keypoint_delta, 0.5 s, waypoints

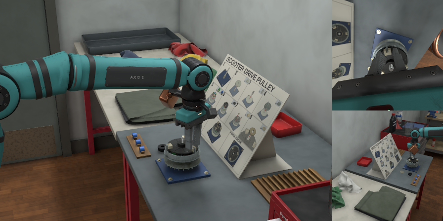R 75 674 1224, 0 100 0, -68 0 -74, 26. Base. Camera 786, 0 42 91, 100 1 0

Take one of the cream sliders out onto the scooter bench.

R500510500482500481517500520
